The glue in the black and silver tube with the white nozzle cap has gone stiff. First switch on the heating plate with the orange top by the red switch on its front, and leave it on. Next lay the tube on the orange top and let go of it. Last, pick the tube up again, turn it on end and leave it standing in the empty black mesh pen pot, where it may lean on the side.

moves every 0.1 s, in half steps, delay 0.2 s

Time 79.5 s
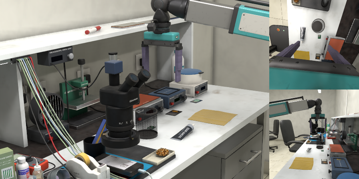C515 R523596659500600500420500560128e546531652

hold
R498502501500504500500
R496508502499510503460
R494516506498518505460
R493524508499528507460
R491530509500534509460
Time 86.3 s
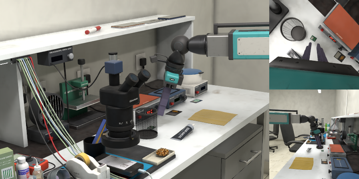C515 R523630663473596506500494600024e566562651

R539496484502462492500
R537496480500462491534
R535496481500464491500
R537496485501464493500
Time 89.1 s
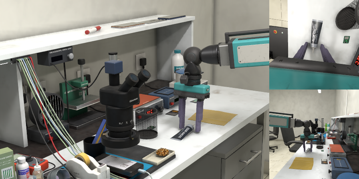C515 R549644652495600493420500560037e575571648

R500496500
R501482497
R501464497500500500495
R502454499
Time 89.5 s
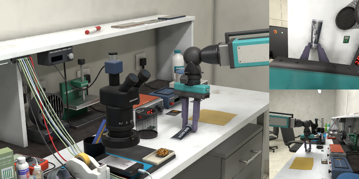C515 R549643652495600493420500560031e575570648

R503454501
R503470501
hold
hold
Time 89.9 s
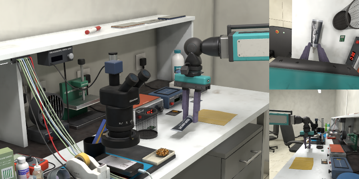C515 R549634652495600493420500560031e576563648

hold
R496484505500502500500
R488466511
R479444525500504500500
R472432537500506500500
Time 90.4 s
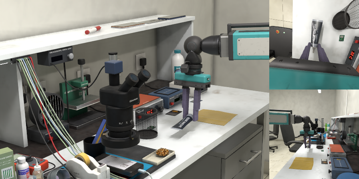C515 R548631653495600493420500561031e575561649

R461428550500508500500
R453436561500508500500
R446450572500508500500
R440462579500508500500
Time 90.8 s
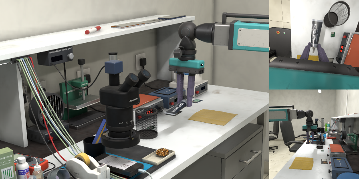C515 R542618661495600493423500564031e567549658

R441472581501508502500
R445478579503508501500
R443486580503508501500
R441496584501508502500
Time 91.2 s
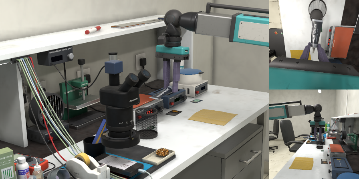C515 R530611678494600493427501568031e554543673

R442512583500508500500
R447526578500508500500
R452542567501508502500
R460554553501508502500
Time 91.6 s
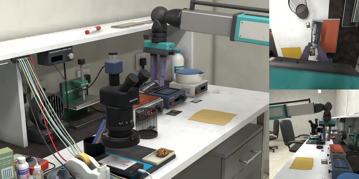C515 R517611695495600494431501572031e541545689

R473554535
R482548521
R491534509
R496520502
